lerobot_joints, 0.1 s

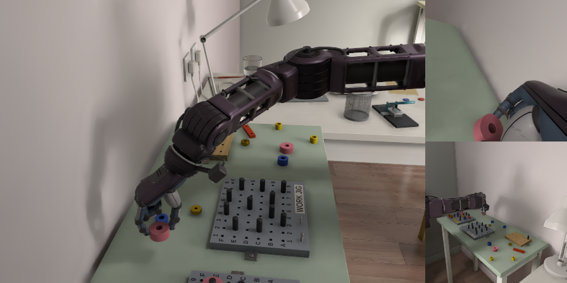R joints 87 -1 -95 58 69 -53 37, 617 136 71, 0 0 -100, 87 49 0, 18, tips 13 18 104, 13 61 104, 5 37 54, -8 34 49, -17 33 45. Torso joints 583. Base. Camera 403 672 538, 18 -87 -47, -98 -19 -3
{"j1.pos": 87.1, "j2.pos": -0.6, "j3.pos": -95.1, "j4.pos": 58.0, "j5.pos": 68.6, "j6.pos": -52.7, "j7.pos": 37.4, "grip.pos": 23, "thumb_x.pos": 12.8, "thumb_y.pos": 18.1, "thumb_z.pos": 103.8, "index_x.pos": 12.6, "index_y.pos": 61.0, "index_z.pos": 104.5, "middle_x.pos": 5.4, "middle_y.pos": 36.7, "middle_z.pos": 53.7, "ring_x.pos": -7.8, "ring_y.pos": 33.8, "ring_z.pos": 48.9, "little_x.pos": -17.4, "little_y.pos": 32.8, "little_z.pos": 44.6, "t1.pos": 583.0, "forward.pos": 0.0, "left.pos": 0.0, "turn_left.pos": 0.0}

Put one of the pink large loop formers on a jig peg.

{"j1.pos": 90.2, "j2.pos": 9.0, "j3.pos": -97.1, "j4.pos": 78.4, "j5.pos": 64.2, "j6.pos": -56.1, "j7.pos": 49.6, "grip.pos": 5, "thumb_x.pos": 13.7, "thumb_y.pos": 28.6, "thumb_z.pos": 101.8, "index_x.pos": 13.6, "index_y.pos": 52.0, "index_z.pos": 102.9, "middle_x.pos": 5.4, "middle_y.pos": 37.7, "middle_z.pos": 52.9, "ring_x.pos": -8.8, "ring_y.pos": 34.8, "ring_z.pos": 48.1, "little_x.pos": -17.4, "little_y.pos": 33.8, "little_z.pos": 43.7, "t1.pos": 579.5, "forward.pos": -0.1, "left.pos": -0.1, "turn_left.pos": 0.0}
